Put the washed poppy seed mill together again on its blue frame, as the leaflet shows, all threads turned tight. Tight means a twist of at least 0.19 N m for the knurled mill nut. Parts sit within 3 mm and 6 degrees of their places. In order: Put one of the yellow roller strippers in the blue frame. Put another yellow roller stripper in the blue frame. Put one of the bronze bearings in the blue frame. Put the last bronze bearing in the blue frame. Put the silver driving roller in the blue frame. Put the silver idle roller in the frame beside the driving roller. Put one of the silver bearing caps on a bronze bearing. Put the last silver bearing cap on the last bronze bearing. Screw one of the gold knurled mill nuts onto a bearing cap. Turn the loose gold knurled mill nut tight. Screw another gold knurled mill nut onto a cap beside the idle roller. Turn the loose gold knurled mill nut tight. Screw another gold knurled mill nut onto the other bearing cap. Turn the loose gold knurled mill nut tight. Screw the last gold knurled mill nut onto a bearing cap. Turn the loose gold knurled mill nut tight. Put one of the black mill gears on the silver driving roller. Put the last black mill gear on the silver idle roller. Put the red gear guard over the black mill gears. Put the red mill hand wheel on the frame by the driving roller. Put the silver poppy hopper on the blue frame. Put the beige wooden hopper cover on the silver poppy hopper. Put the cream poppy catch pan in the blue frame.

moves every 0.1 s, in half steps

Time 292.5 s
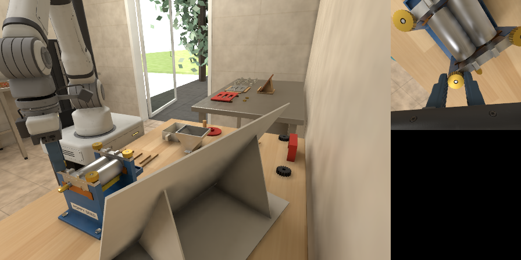C523 R418560352501600500553499415024e397446424

R498500501501500502500
hold
R498500501500508500500
R498500501500550500500
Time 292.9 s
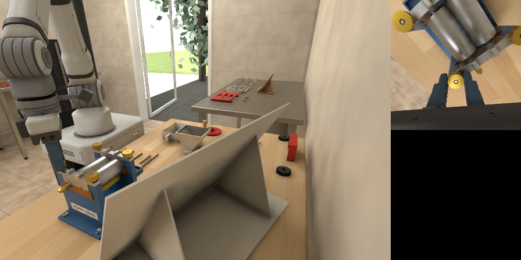C523 R418560352500600500550499413024e398446424

R498500501500596500500
R498500501500622500500
R498500501500628500500
R498500501500628500500
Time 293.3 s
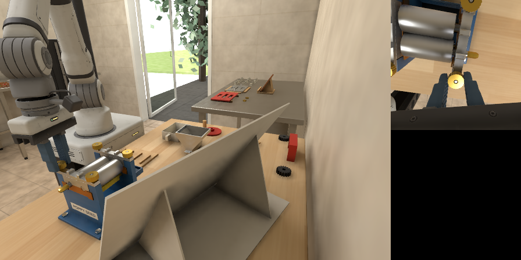C523 R418560352501600499470499405024e397446424

R499500503501628502500
R499500503503630501500
R499500503502630499500
R499500503502630499500
